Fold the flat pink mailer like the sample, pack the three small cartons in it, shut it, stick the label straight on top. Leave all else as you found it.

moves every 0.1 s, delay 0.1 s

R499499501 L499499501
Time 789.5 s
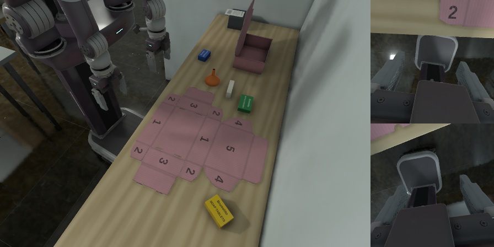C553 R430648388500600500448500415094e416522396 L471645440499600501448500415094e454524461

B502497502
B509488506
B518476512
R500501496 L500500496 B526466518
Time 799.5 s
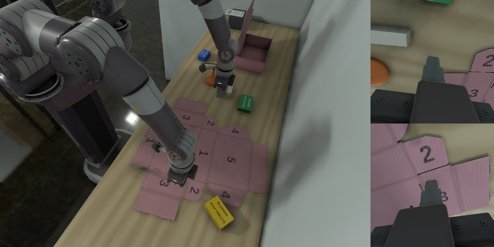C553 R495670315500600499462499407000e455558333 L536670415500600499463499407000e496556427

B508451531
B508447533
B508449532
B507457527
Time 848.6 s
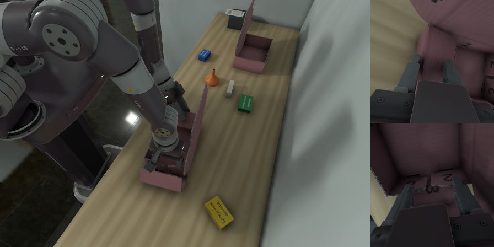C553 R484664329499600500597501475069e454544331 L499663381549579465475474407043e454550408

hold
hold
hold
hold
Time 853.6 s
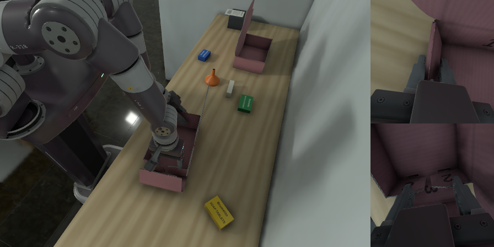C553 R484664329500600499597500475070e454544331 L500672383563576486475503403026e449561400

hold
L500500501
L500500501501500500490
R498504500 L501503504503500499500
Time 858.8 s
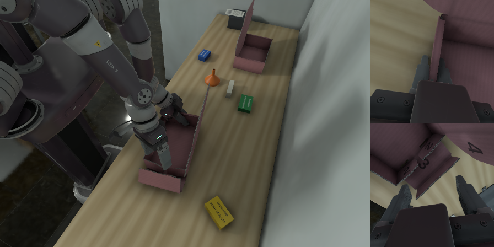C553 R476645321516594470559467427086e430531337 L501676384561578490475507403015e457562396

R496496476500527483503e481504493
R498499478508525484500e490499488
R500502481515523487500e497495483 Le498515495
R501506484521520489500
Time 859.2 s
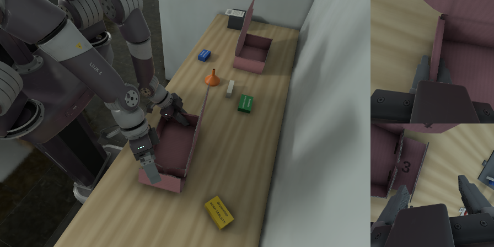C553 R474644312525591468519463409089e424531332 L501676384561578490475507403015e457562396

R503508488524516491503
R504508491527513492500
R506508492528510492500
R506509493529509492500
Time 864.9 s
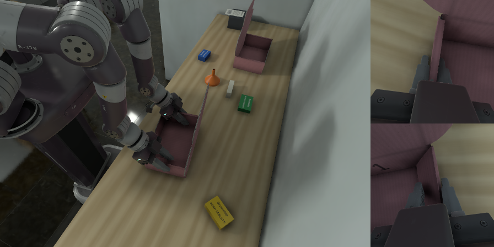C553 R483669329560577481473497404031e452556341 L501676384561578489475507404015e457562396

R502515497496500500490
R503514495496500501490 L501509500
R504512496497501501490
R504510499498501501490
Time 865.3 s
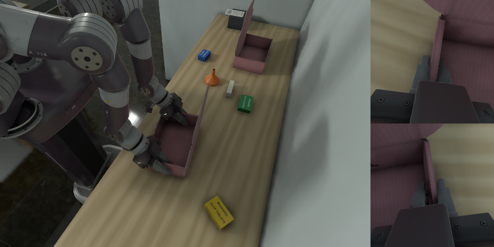C553 R483673327561577479475493404018e454560341 L501676384561578489475507404015e457562396

R504510500
R504511501
hold
hold
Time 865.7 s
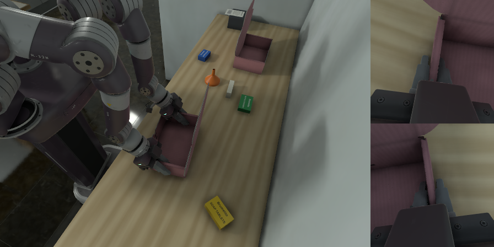C553 R483674327560577479475494403016e454561340 L501676384561578489475507404015e457562396

R504508502498501500492
hold
R504507502497501500495
hold
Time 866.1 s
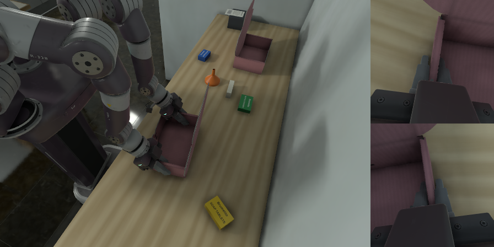C553 R483674327560578480474495403013e454561340 L501676384561578489475507404015e457563396

hold
hold
hold
R504507502497501499500
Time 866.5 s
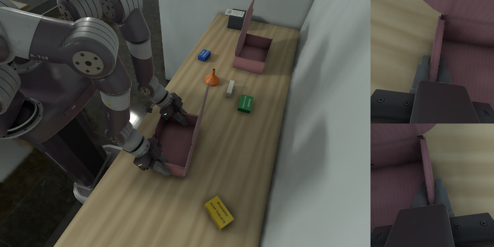C553 R483674327560578479474494404014e454561340 L501676384561578489475507404015e457562396

R504507502497501499507
R504510502
R504513502497501499507
R504514502
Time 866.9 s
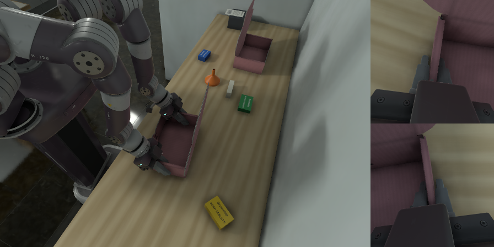C553 R483675327559578479474493404016e454561340 L501676384561578489475507404015e457563396

R505514502498501498507
R505513502
R505513502497500497510
R505512502497500496504
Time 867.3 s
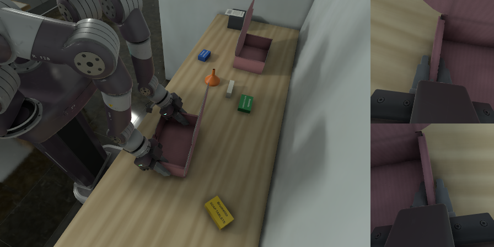C553 R483676327557580480475493403026e455561340 L501676384561578489475507404015e457563396

R506511501497501496497
hold
R506511500
R506512500497502495497
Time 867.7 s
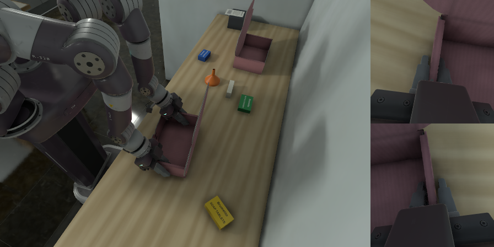C553 R483676327557580480476493403023e455561340 L501676384561578489475507404015e457563396

hold
hold
R506512500
hold
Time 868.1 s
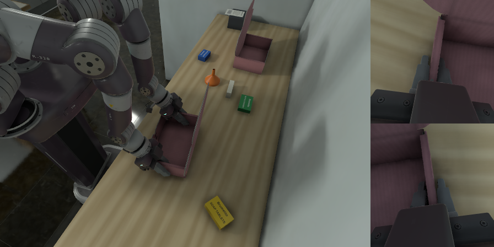C553 R483676327556580480476493403020e455561340 L501676384561578489475507404015e457563396

hold
hold
R506512500497502494516 L501509501501500494521
hold
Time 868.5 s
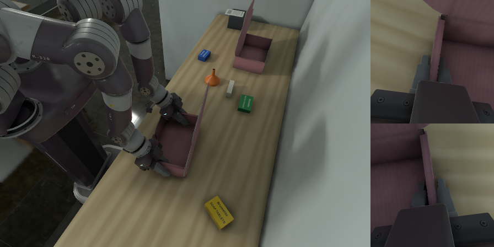C553 R483676327556580480476493403036e455561340 L501676384561578489475507404020e457563396

hold
L501509501501500494500
R506501500 L500498501
R506481500 L500479501
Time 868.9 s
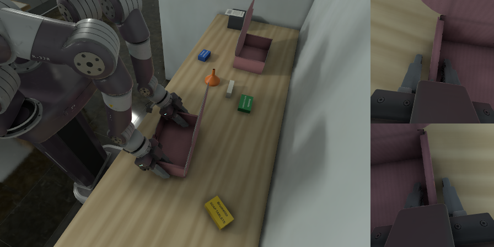C553 R483676327556580480476493403036e455561340 L500676385562578490474508404036e456562396

R502461500498501498500 L496460501496496498500
R490450502501497506500 L486451503490491506500
R479449497504495511500 L483455509486485512504
R473455488505497514500 L492466517485480514500
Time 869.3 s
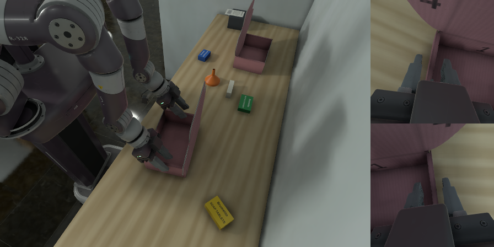C553 R480657327551584484480493402036e446539337 L496658386557581488486495401040e449543402

R471464477505500515500 L504480523486477515504
R470472466505502516500 L513491527488474515500
R469478460505504516500 L517497529490473515505
R467479458505504516500 L518499529491474515500
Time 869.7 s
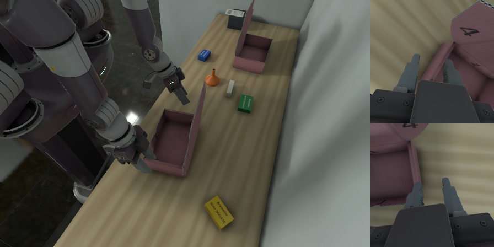C553 R468644315531595490479497402036e433522325 L500652397542590490525478406049e449537412

R466479459505504515500e468485478 L519499527492475514505
R464478458505504515500e471487480 L520499526493475514500e516498505
R463479457505503514500 L521499523494477513504
R464479457505502515500 L522498520495479512500
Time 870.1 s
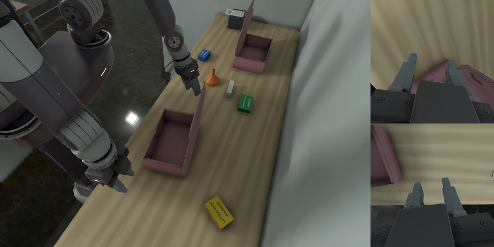C553 R454635298511599497475500403036e421516316 L509652407526596492561477424058e456538418

R472482467504502512500 L525497515496481511505
R485491483501501507500 L527497512499483511500
L529496509500484510504
L530495505501484508500
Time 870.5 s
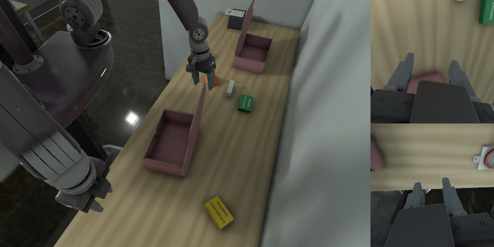C553 R448631289500600501474501403036e418514313 L521650413511599493582487444067e468541420

L531494502503485507505
L531493500504485506500
L524494500504488504500
L512497500
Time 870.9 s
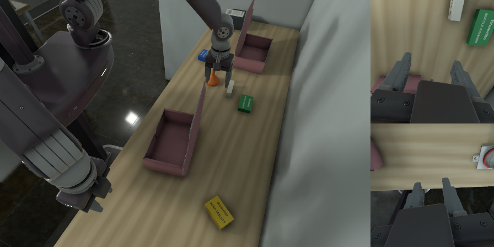C553 R447631289500600500474500403036e418514313 L533648413502600500593498462072e477548419

hold
hold
hold
hold
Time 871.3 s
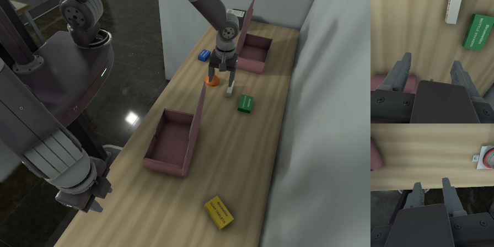C553 R447630289500600500474500403036e418514313 L534648413502600500593498463072e477548419

hold
R499500500 L499500501
Le511490499
Le511490499
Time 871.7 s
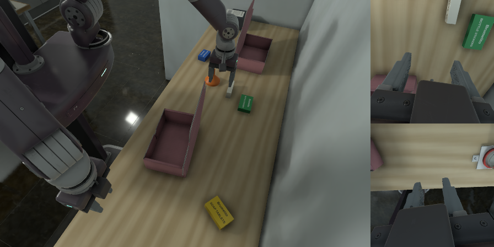C553 R447631289499600500474500403036e418514313 L534648413502600500593498463072e477548419

Le511490500
Le511490500
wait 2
B501501500
B508505500
B521512500
B534519500
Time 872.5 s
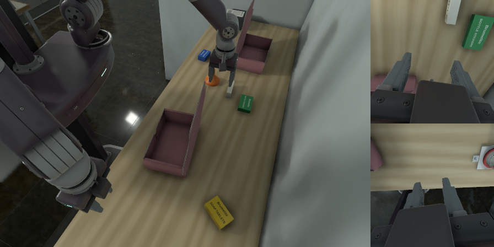C553 R449630290500600501474501403036e422514314 L535647414503600501593497463072e482548420

B542523500
R505501502 B542523500
B535520500
L496497499500500500500 B521512500
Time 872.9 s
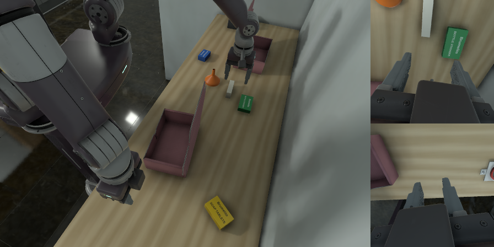C553 R470631295499600500474500403036e441515319 L557649419502600500593498463072e501548425

hold
hold
hold
hold
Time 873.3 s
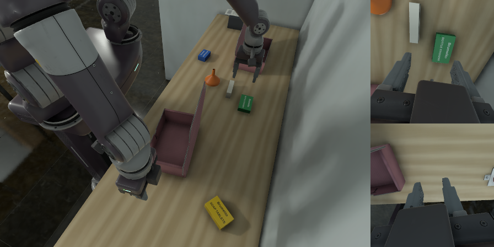C553 R471630296500600500474500403036e443514319 L558647420502600500593498463072e502548425

hold
hold
hold
hold
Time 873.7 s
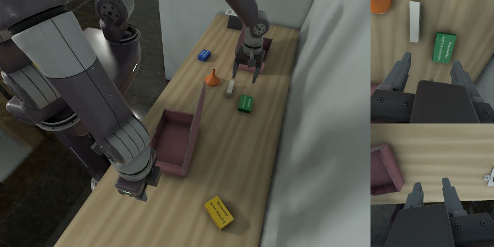C553 R473631296499600500474500403036e443515319 L560648420502600500593499463072e503548425

hold
hold
L508504480500500501500
L515511462500500502500
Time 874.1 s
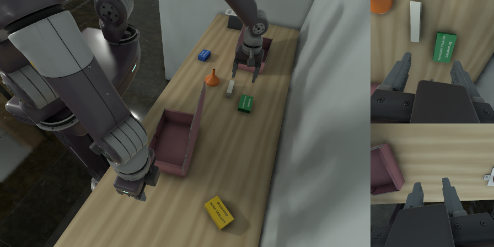C553 R472631296500600500474500403036e443515319 L559648419502600500593498463072e504550423

Re500501500 L513525465e518527480
L507537479
L502543491
L500542498
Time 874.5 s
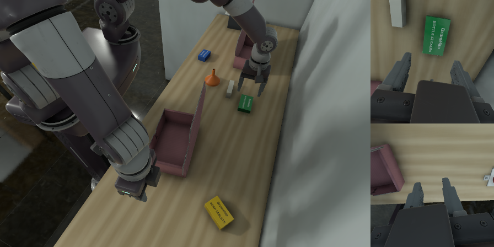C553 R472631296500600500474500403036e443515319 L565660407499600501593501463072e510563417

L500526501
L499509501
hold
hold
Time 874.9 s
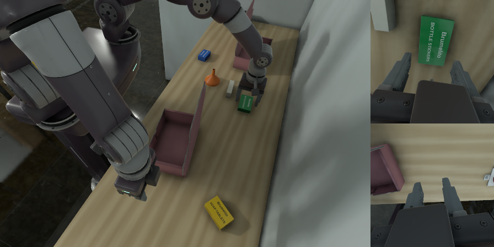C553 R472631296500600500474500403036e443515319 L565670407500600501593500463072e511568417

hold
hold
L502511503499498500500
L504521506500496500500
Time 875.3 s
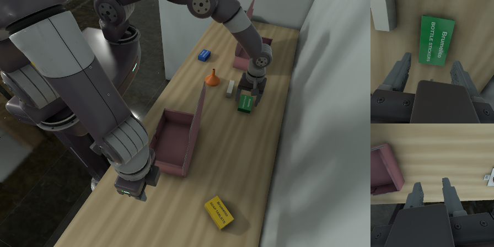C553 R472631296500600500474500403036e443515319 L565671407500600500593500464072e512570417

L503521505500497500500
L501515502500499500497
L499511500
L498507500500500499497
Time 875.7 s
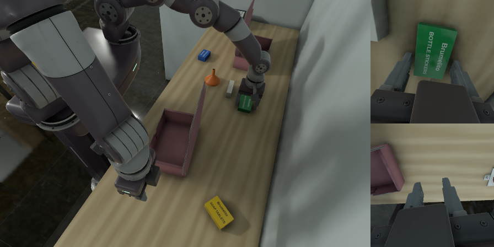C553 R472631296500600500474500403036e443515319 L566679408499600500594501467069e513577418

L499503500
L499501500500500500497
hold
L500499500500500500497
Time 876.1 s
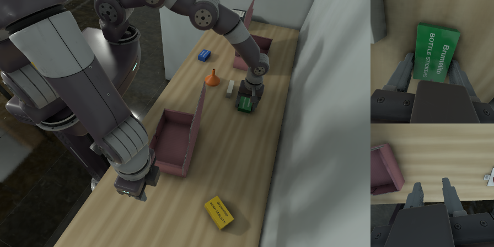C553 R472631296499600500474500403036e443515319 L566680408500600500594500467063e513578418

hold
L499498501500500500497
hold
L499499500500500500497
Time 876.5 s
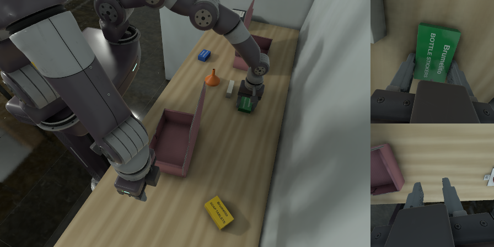C553 R472631296499600500474500403036e443515319 L566680408500600500594500467057e513578418

hold
L499499500500500499497
hold
L499497501
